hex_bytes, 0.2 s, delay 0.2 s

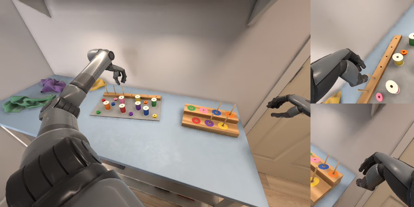R 526 369 396, -18 87 47, 7 -46 88, 23, tips 17 27 123, 25 66 125, 6 66 125, -14 67 121. L -231 414 721, 0 100 -1, -56 -1 -83, 20, tips 16 -29 123, 25 -65 124, 6 -65 124, -13 -40 66. Base. Head 41 40. Camera 549, 0 64 77, 100 0 0

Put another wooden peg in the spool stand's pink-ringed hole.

800800800800800800C3580080080080080080080080080080080080080D7FE884800800800C9A800800800800800800800800800800800800800800800800800
